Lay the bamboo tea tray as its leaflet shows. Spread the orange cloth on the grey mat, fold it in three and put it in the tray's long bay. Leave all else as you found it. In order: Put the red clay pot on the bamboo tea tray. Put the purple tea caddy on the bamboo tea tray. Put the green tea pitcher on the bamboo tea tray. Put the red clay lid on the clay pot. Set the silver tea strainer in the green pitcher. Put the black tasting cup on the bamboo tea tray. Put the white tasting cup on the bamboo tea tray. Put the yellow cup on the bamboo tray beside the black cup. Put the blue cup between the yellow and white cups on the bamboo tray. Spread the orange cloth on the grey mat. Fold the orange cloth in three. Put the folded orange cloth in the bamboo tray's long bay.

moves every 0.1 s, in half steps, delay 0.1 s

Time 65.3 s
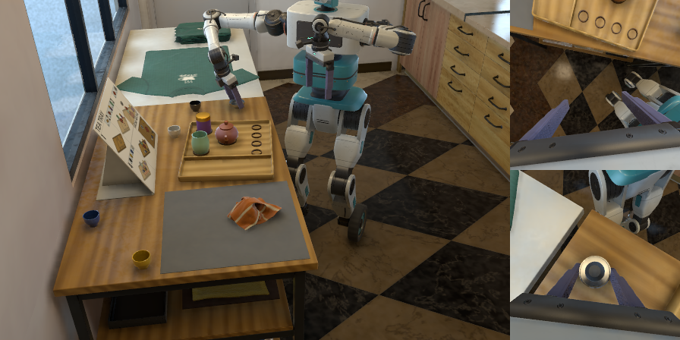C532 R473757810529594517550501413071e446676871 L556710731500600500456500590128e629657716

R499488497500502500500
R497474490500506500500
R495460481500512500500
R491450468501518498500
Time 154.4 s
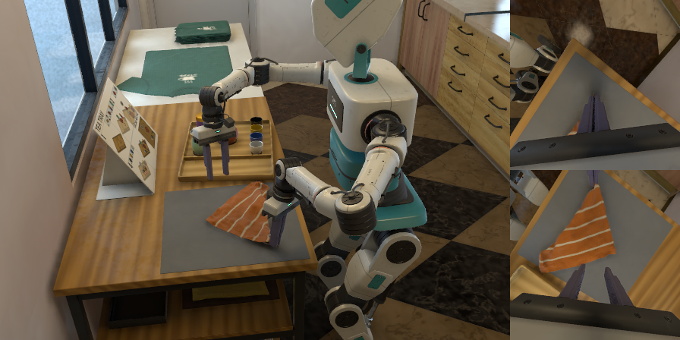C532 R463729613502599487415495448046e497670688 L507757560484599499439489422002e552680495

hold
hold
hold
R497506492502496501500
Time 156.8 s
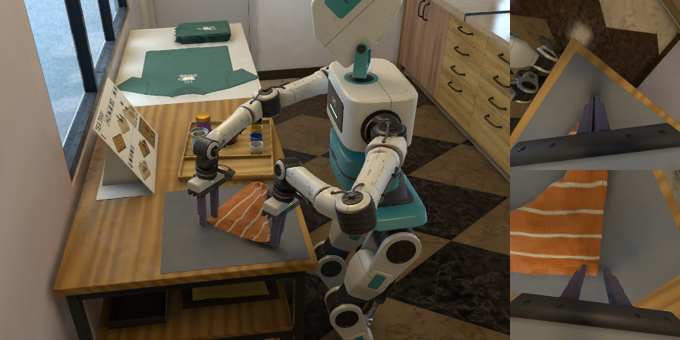C532 R455759593496600497439495421042e505683652 L507757560484599499439489422002e552680495

R503508503
R503508503499500502494
R506508507
R504508506498500499494
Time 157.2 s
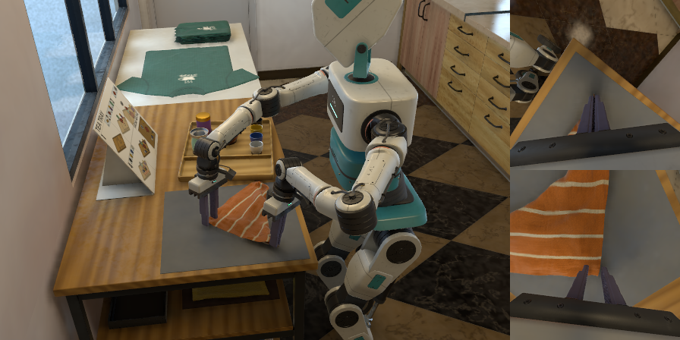C532 R455759593495600497438495422030e504683654 L507757560484599499439489422002e552680495

R506508507
R504506506500500500494
R506506507
R501506503500500500494
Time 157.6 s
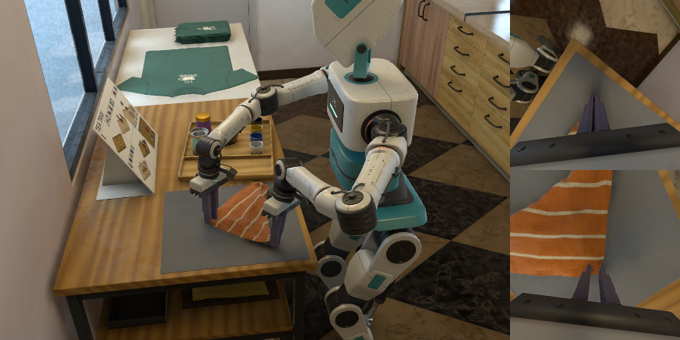C532 R456760594495600497438495422018e503683656 L507757560484599499439489422002e552680495

hold
R500506500500500500496
hold
R499506497497500501497
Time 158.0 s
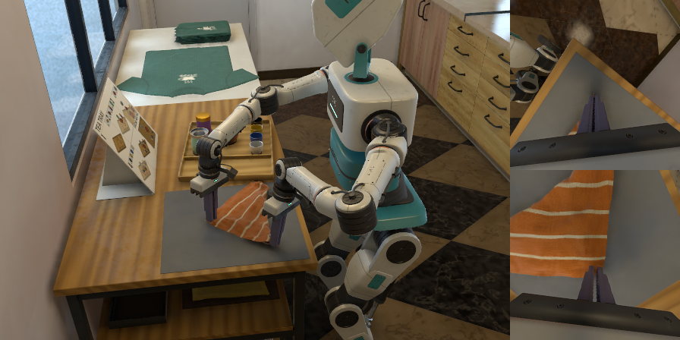C532 R457760595496600498438495422007e503683657 L507757560484599499439489422002e552680495

hold
hold
R498500499500500500540
R498494499500500500540
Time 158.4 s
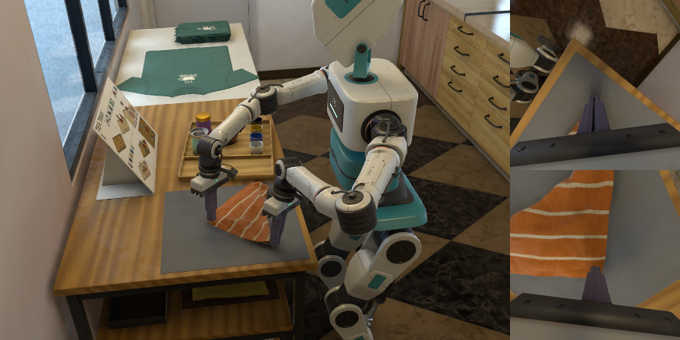C532 R457760595496600497438495422000e503683658 L507757560484599499439489422002e552680495

R499486497500500500540
R500480500500500500540
R500478500500500500535
R500478500
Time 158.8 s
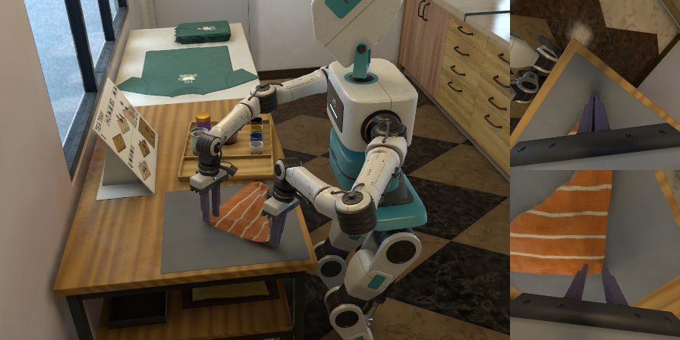C532 R456757595496600497438495422045e502682658 L507757560484599499439489422002e552680495

R500480500
R500486500
hold
hold
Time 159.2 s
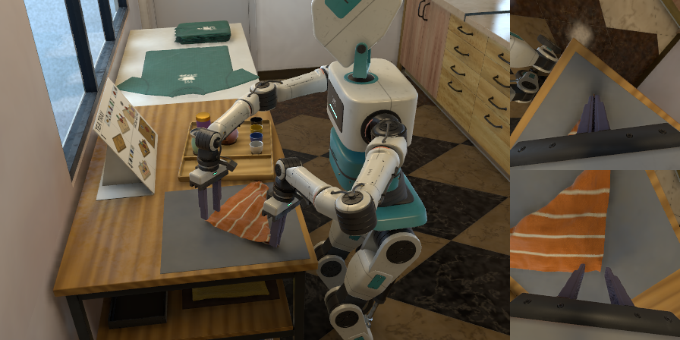C532 R456753595496600497438495422048e502679658 L507757560484599499439489422002e552680495

hold
R495500496503500497500
R494502493504500495500
R499504493504500495500 L500502500
R499504497
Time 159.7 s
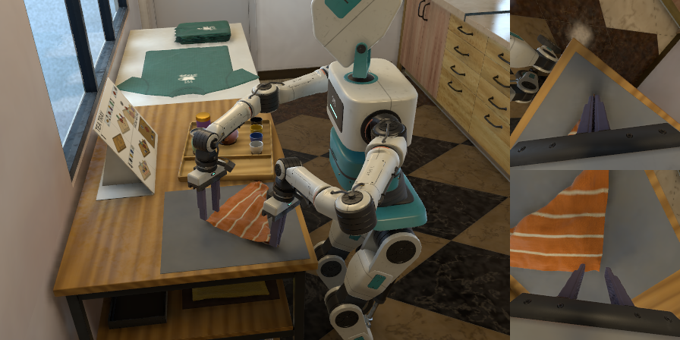C532 R456753594498600499438498422048e504679653 L507757560484599499439489422002e552680495

hold
hold
hold
R500500504 L499500502 B500500501
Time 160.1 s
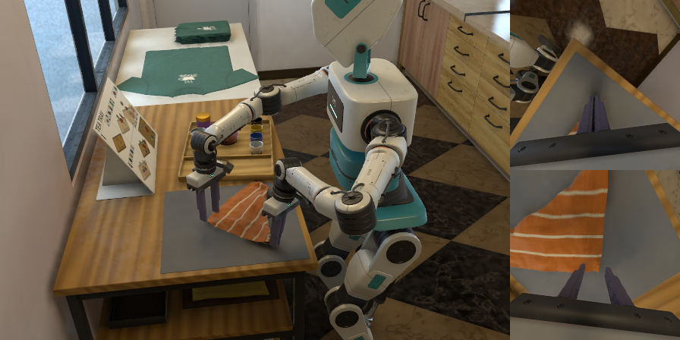C532 R456753594499600500438499422048e505680650 L507757560484599499439489422002e552680495

R501500507 L498500504500502500500 B500500504
R501500509500502500500 L500500506 B501500509
R502500512 L499500508500502500500 B503500513
R502500516501504498500 L498500510500504500500 B503500516
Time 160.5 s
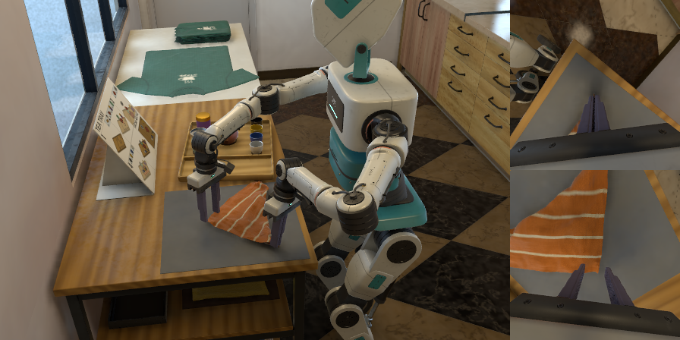C532 R456753593499600500439499421048e504680651 L508757559484599498439489421002e553680495

R501500520501504498500 L497500514501506498500 B503500518
R501500524500506500500 L496500516500506500500 B503500520
R501500529500506500500 L492500519500506500500 B504500520
R500500532500506500500 L492500520500506500500 B503500518
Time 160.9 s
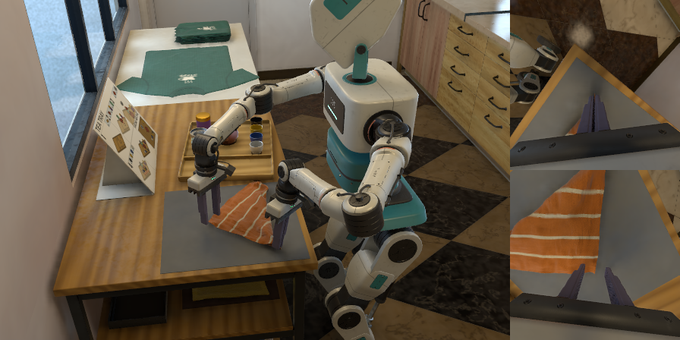C532 R457754590499600500440499420048e498680652 L509757557484599498441489420002e556680494

R498500532500506500500 L492500520500506500500 B503500515
R496500531500506500500 L491500518500506500500 B502500512
R496500526500506500500 L489500515500506500500 B501500508
R495500522500506500500 L490500513
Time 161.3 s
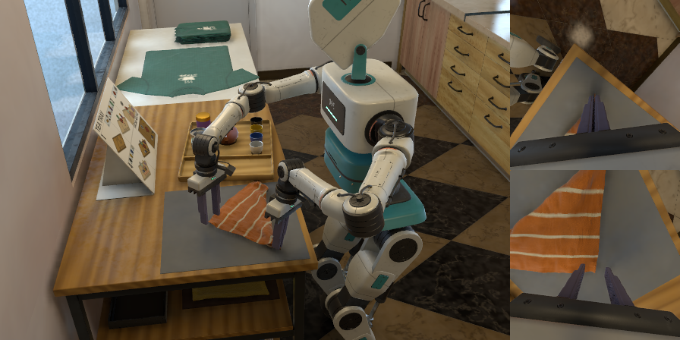C532 R456754590499600500440499420048e492679656 L508757558484599498440489420002e556681494

R497500518 L493500512500504500500
R497500514501502498500 L494500508
R499500508 L496500505
hold
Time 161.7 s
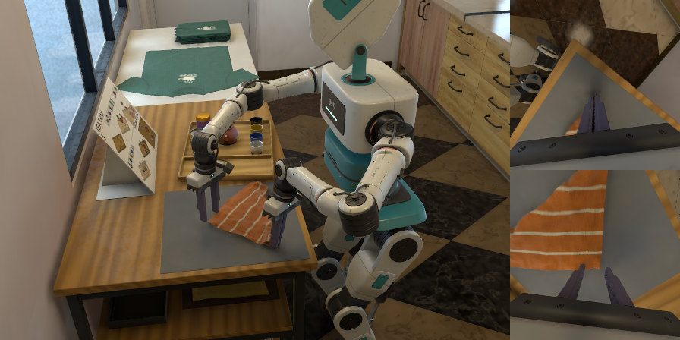C532 R456754594499600500438500421048e491679660 L507757560484599498439489422002e554681496

R500500500
hold
hold
R502502496501498498500 L500500500
R503506493
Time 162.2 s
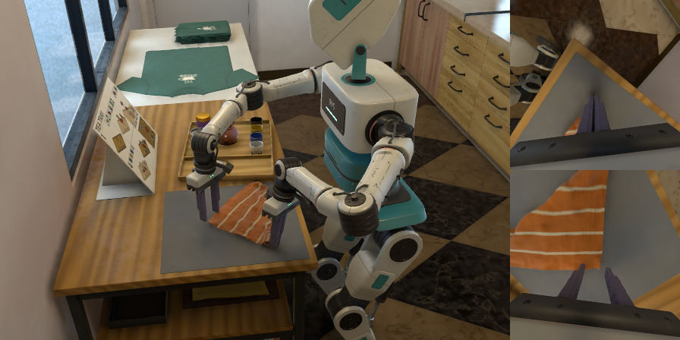C532 R456754594499600501438500421048e491679660 L507757560484599499439489422002e554681496

R502514490503498497500
R502522490503496497500
R503524493
R502524496501498498500
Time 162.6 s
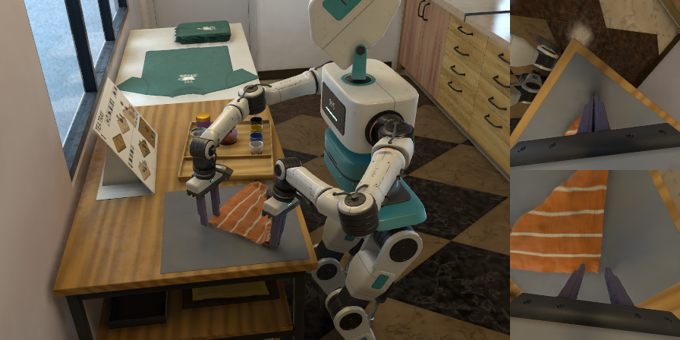C532 R456757592502600502440503420048e492681655 L507757560484599499439489422002e553681496

R501516498
R501510498500500500494
R503504503
R505504509500500500494
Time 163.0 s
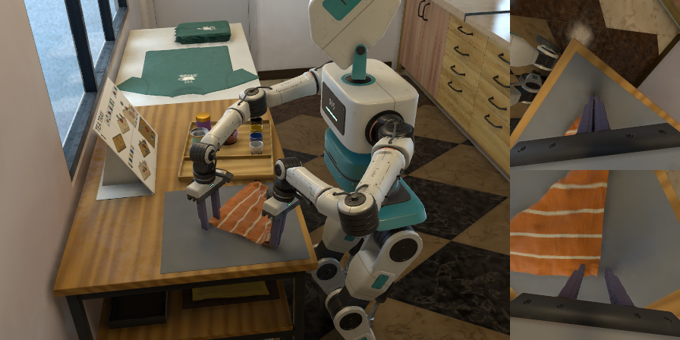C532 R457760591502600503441503420048e493683653 L507757560484599499439489422002e553681496

R508504512
R510504513
R508504512500500500494
R508504512
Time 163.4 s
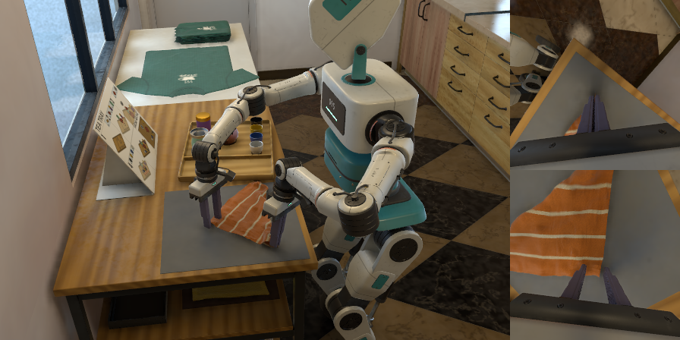C532 R458760593502600503441503419035e492683657 L507757560484599499439489422002e554681496

R505504509501500498494
hold
R499504502500500500494
hold
